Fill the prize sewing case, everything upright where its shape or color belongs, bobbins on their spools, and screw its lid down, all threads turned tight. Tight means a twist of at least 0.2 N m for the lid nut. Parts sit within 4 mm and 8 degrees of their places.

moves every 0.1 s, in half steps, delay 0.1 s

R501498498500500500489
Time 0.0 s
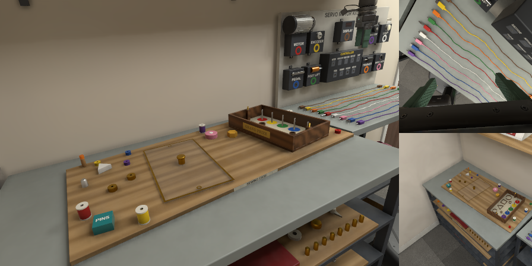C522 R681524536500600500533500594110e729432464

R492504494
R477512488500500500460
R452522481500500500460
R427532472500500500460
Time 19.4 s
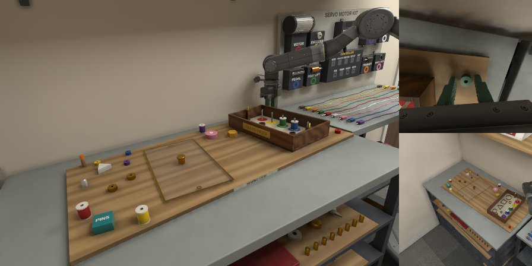C522 R576590524500600500576500565033e652500480

hold
hold
hold
R501498498500500500493
R501498498500500500504
hold
hold
R503498500
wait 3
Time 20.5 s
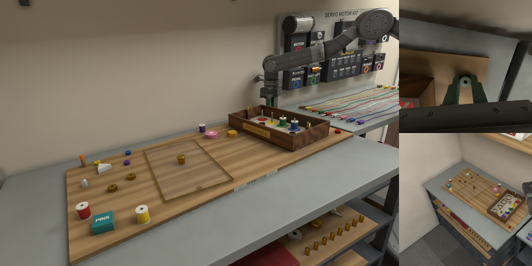C522 R576591524500600500576500565020e652501480

R501482498
R501464498
R503444495
R503436490
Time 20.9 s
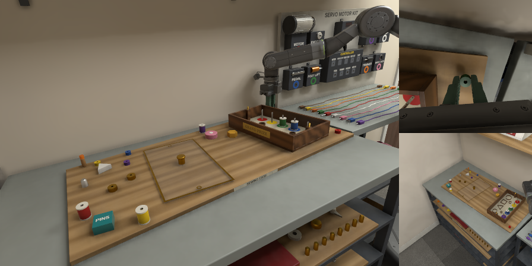C522 R576586524500600500576500565020e652499480

R501442474
R501458457
R502470432
R501478412
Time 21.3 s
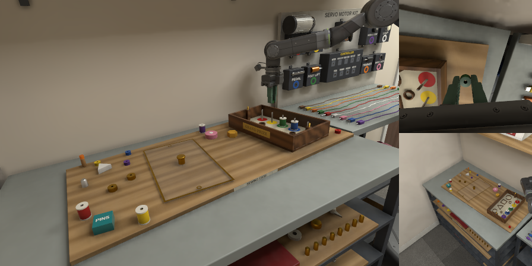C522 R576575517500600500576500565020e655491476

R500484397
R500488390
R500490387
R499492391
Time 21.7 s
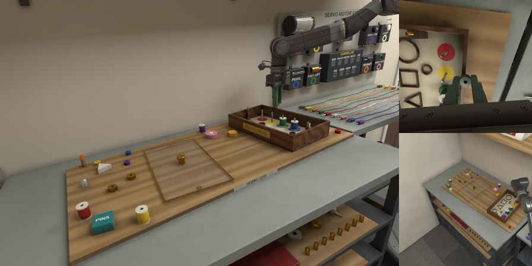C522 R575572495500600501576500565020e657482464

R500498407
R502506428
R503516458
R501518481
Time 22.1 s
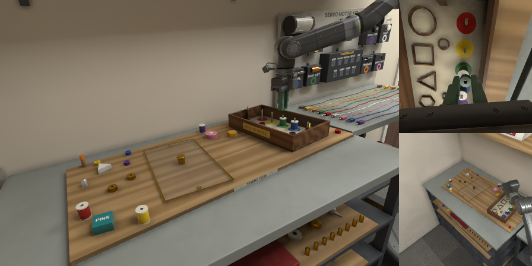C522 R575573476500600501576500565020e658478453

R502512497
hold
hold
R502498501
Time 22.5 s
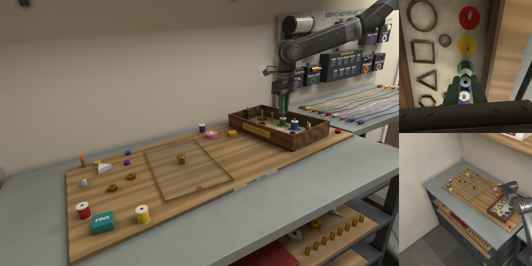C522 R575575475500600500576500565020e657479452

R502500501
R502506501
R502512501
R502518501
R502518501
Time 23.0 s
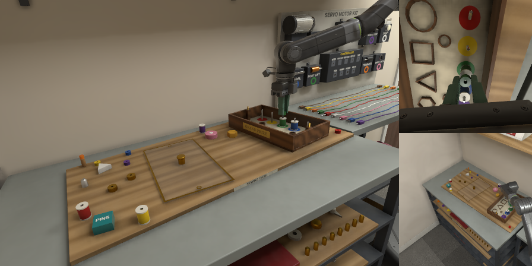C522 R574576475500600500576500565020e656480452

R502520501
R502524501
R503522500
R503516500
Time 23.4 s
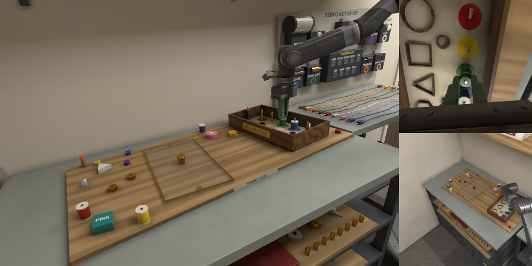C522 R574580475500600500576500565020e655481453

R503508500
R503498500498500499510
R503496500498500499507
R503496500500502500500
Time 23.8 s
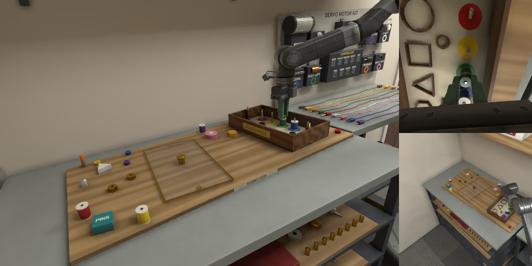C522 R574580475500600500576500565020e655482453

hold
hold
hold
hold
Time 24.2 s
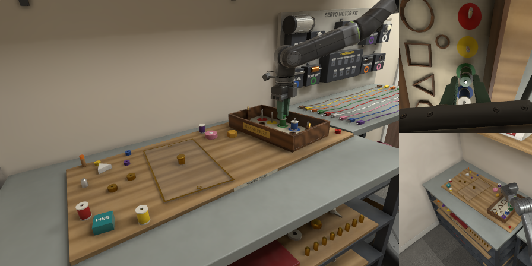C522 R574580475500600500576500565027e656481453

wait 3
R503498502
hold
hold
R502498501
hold
hold
R502488501e497492500
R502472501e497476500
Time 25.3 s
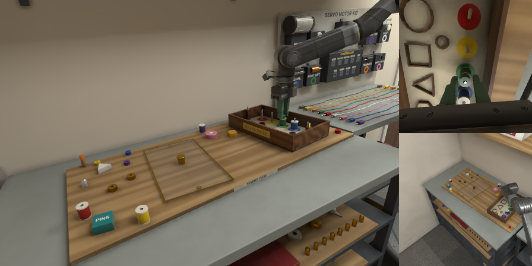C522 R574579475500600500576500565027e656481453

R502460501e497464500
R503462500e497466500
R503472500e498476499
hold
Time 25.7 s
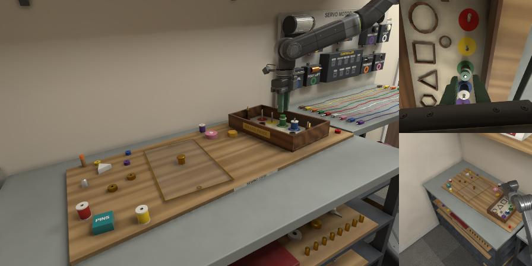C522 R574572475500600500576500565027e656474453

hold
hold
hold
hold
R502488501
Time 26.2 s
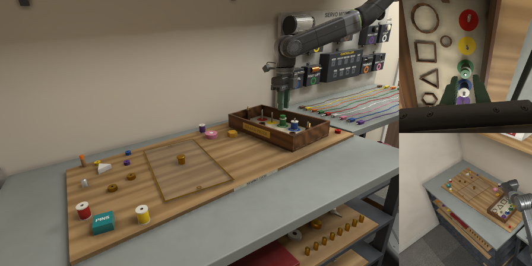C522 R574571475500600500576500565027e656473453

R502478501
R503474500
R504476501
R510474500
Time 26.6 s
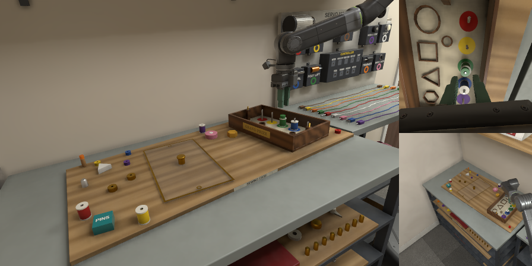C522 R574568475500600500576500565027e656471453

R518472498
R524478497
R525486496
R518494498
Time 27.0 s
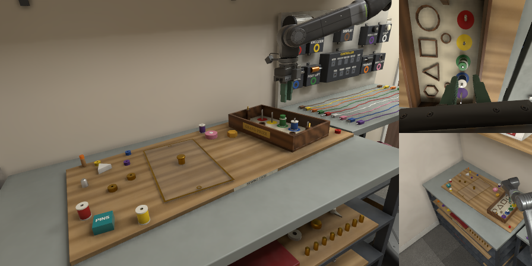C522 R577563475500600500576500565027e660466452

hold
hold
hold
hold
B500502499
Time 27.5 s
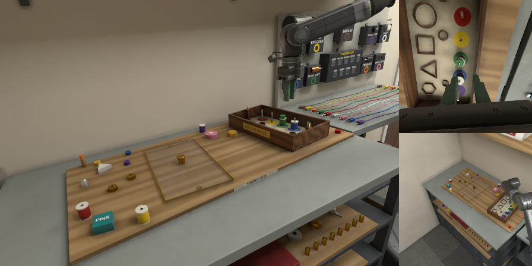C522 R579562475500600500576500565027e661465452

B500506497
B499510494
B499514492
B499518489
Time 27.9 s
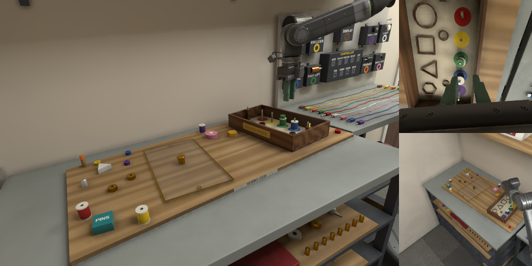C522 R579562474500600500577500564027e660465451

B499522487
B499526485
B499530483
B498533481
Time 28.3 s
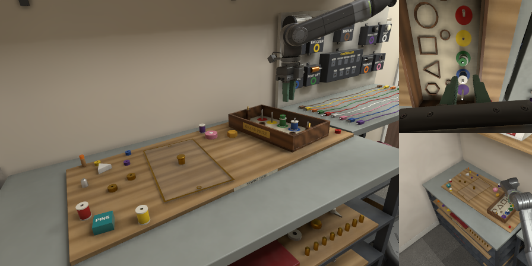C522 R578562472500600500579500561027e658465446

B498537479
B498541476
B498544474
B498547472
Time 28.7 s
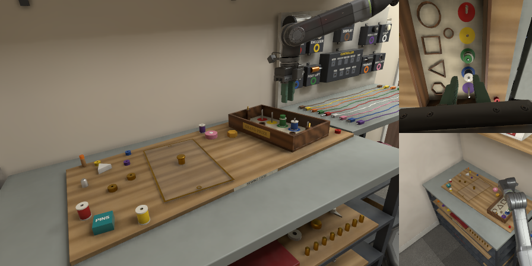C522 R576562469500600500583500556027e654465437

B498550471
B498553469
B498556467
B498559466
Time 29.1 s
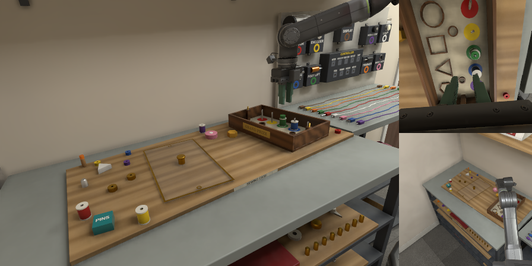C522 R572562464500600500588500548027e647465426

B498562465
B498564463
B498566461
B498567460
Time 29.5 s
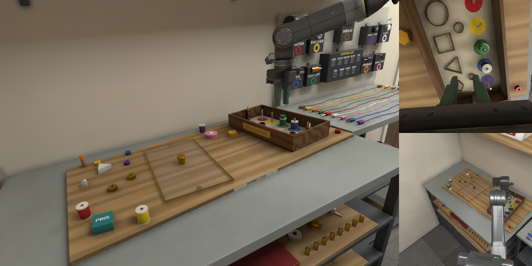C522 R567562459500600500592500539027e638465413

B498569460
B498571459
B499572458
B499573457
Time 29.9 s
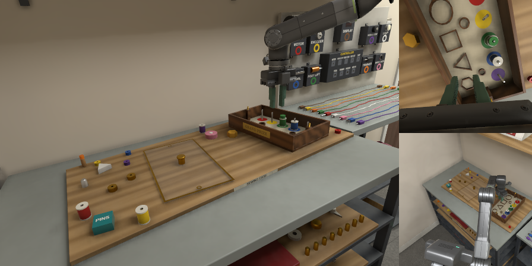C522 R561562455500600500596500527027e625465400

B498574457
B498575456
B498576456
B498576456
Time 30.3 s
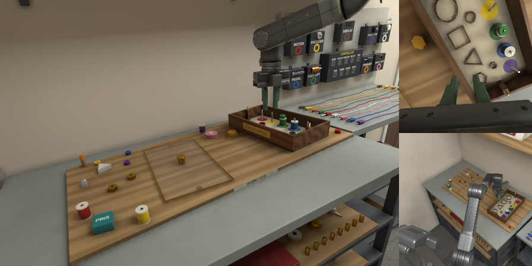C522 R554562451500600500599500514027e610465388

B498575456
B498575456
B498575457
B498574457
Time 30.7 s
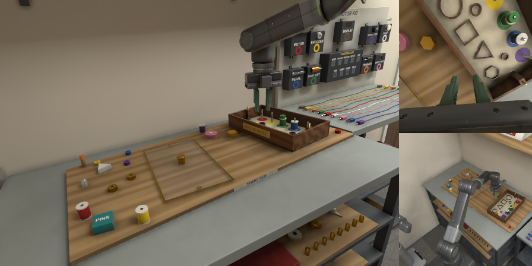C522 R546562447500600500600500501027e594465378

B498573457
B498572458
B498571459
B498569460
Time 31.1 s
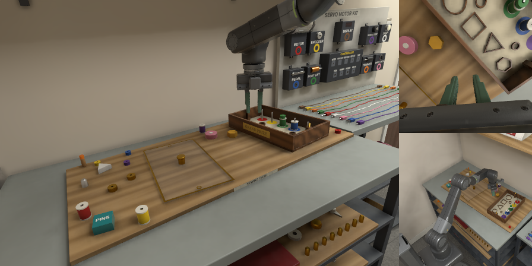C522 R538562445500600500599500487027e576465370

B498567461
B498565462
B498563463
B498561464
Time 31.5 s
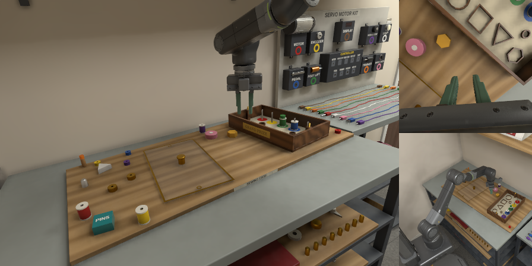C522 R530562444500600500597500476027e559465365

B498559466
B498556468
B498553469
B498550471
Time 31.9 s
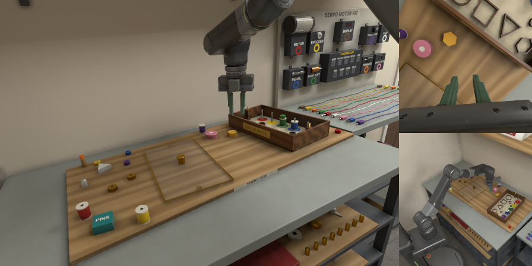C522 R523562444500600500594500466027e544465362

B498547473
B499543475
B499540476
B498537478
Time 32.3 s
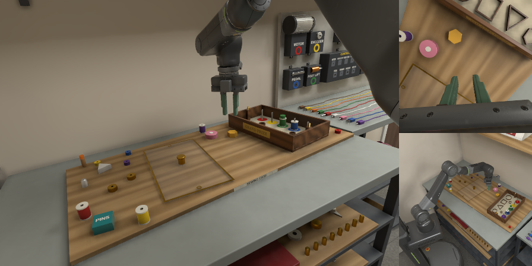C522 R518562444500600500591500458027e532465361

B498533481
B499529483
B499525485
B499521487
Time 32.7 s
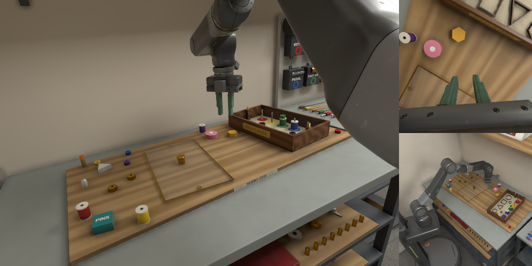C522 R514562445500600500588500452027e523465361

B499517490
B499514492
B499510495
B499505497
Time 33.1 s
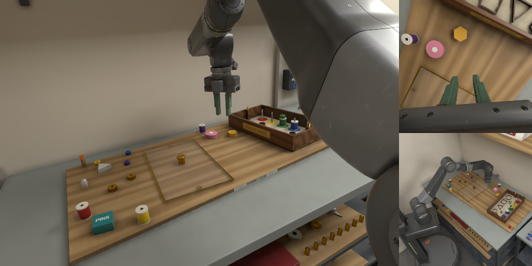C522 R512562445500600500586500450027e518465361

hold
hold
hold
hold
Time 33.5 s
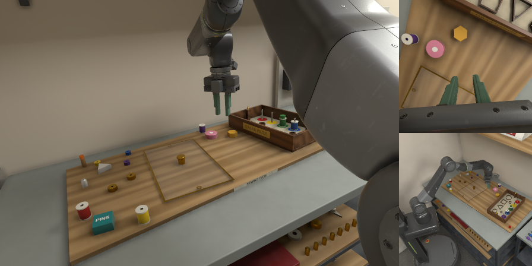C522 R512562445500600500586500449027e517465361

R507504510500500500503
R514512525500502500512
R525526547500504500500
R532534565500506500519
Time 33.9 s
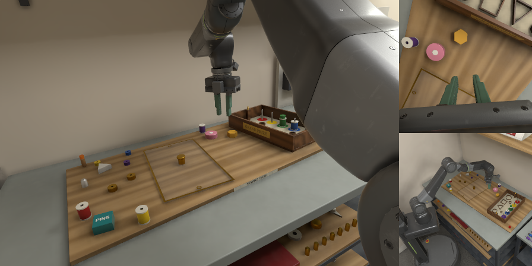C522 R514564448500600500586500449027e518468363

R534542569
R533544560502504501503
R520536537
R510526517
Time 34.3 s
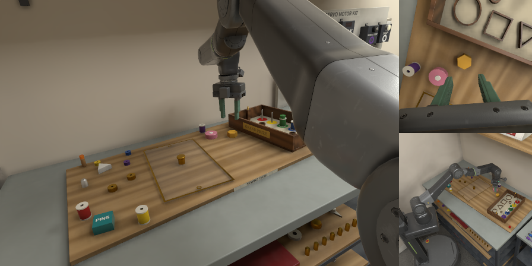C522 R521573462500600499584500446047e521485374

R502512504
hold
hold
hold
hold
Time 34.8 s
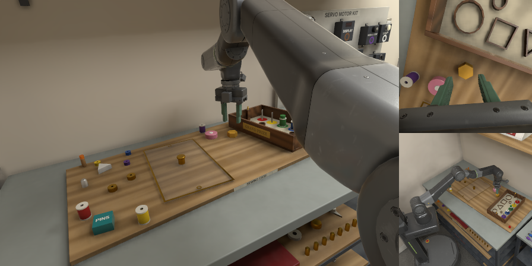C522 R522576464500600500584500445047e522490376

R500506497500508500500
R501518496500514500500
R501538496500512500500
R501550498500508500500
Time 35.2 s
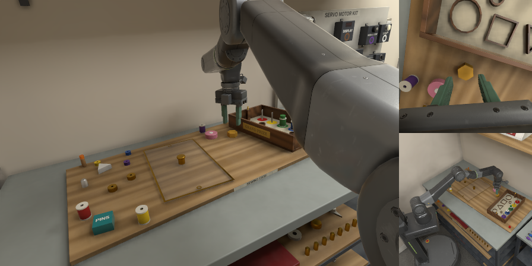C522 R522579464500600500580500440047e521490376

R501546498
R501532498
R501516496
hold
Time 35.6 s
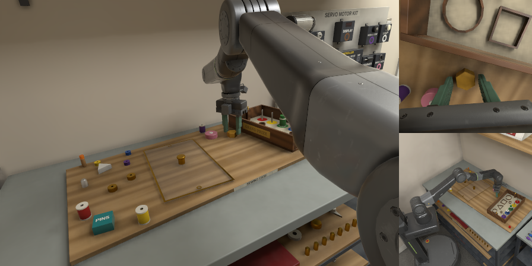C522 R522588464500600500579500438047e521495378

R501500498
R501500498500500500482
hold
hold
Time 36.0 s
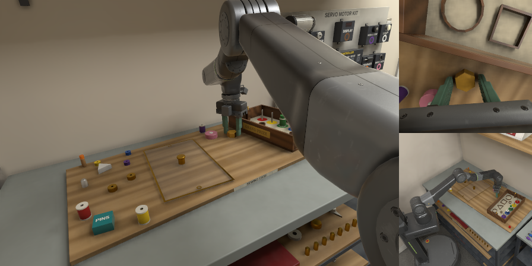C522 R522589464500600500579500438047e521496378

hold
hold
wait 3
R501480498
R501462498
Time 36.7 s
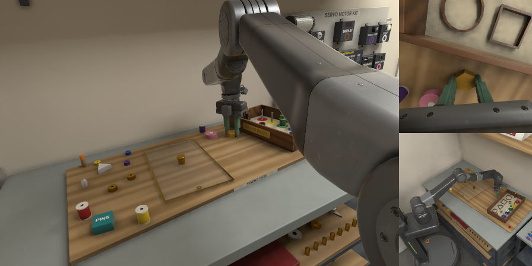C522 R522589464500600500579500438033e521496378

R505446496
R511440491500502500500
R527442483500506500500
R547454472500510500500
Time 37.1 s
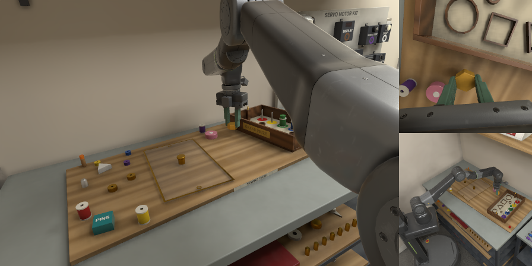C522 R523579464500600500578500438033e522489376

R569464461500516500500
R586468451500520500500
R596472445500520500500
R599474443500522500500
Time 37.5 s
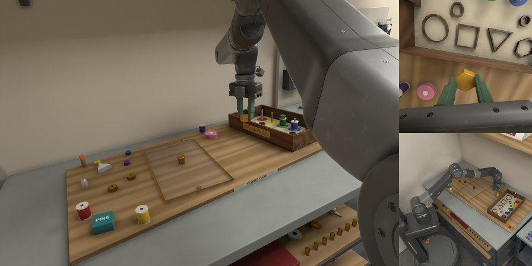C522 R537571456500600500571500429033e530476370

R601476444498522499500
R597478446498520499500
R583486453500518500500
R564496462500516500500
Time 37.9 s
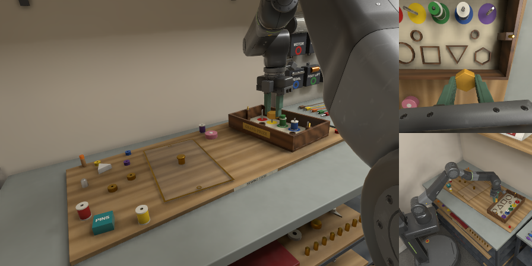C522 R558566444500600500559500419033e541464363

R538508478
R514516490
R502512497
R500504497
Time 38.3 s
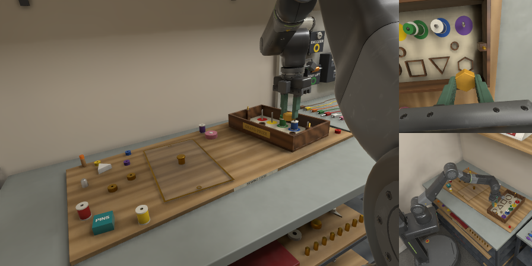C522 R567567438500600500553500415033e546462361

R500498497500502500500
hold
hold
hold
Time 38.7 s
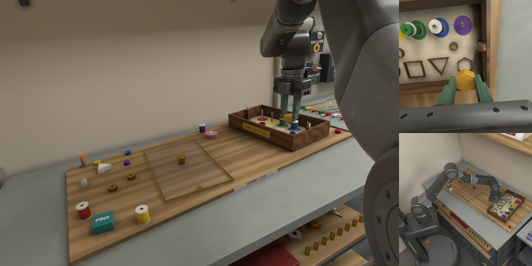C522 R567568438500600500552500415033e546462361

hold
hold
R497500498
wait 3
R501512498
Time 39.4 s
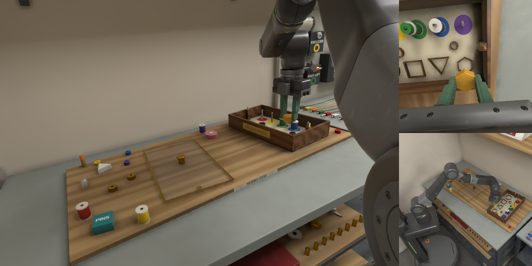C522 R567568438500600500552500415033e545462361

R498528499
R498548499
R498558499501498498500
R500552497
